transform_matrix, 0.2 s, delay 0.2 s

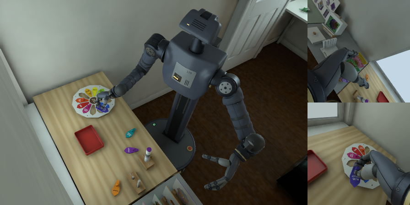R 373 -387 90, 28 0 -96, 2 -100 1, 7, tips 15 36 125, 24 58 126, 6 57 126, -10 40 63, -21 39 57. L 520 348 447, 42 -79 -45, -73 -59 35, 96, tips 15 12 123, 21 -106 124, 4 -106 125, -13 -107 122, -28 -104 102. Base. Camera 992 291 1317, -56 -28 -78, -57 81 12
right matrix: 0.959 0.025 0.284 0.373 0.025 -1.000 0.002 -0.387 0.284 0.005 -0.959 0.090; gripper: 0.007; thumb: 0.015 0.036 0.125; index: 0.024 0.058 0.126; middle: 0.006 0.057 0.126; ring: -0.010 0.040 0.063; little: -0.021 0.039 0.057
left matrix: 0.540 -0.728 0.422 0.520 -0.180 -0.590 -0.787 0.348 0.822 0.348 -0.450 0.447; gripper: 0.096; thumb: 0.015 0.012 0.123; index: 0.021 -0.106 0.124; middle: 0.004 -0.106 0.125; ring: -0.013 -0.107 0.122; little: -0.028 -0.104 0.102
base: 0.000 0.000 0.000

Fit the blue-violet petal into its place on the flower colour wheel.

right matrix: 0.918 -0.288 0.272 0.363 -0.278 -0.958 -0.075 -0.408 0.282 -0.006 -0.959 0.086; gripper: 0.000; thumb: 0.015 0.041 0.123; index: 0.023 0.056 0.125; middle: 0.007 0.056 0.125; ring: -0.010 0.040 0.064
left matrix: 0.539 -0.729 0.422 0.520 -0.180 -0.590 -0.787 0.349 0.822 0.348 -0.450 0.447
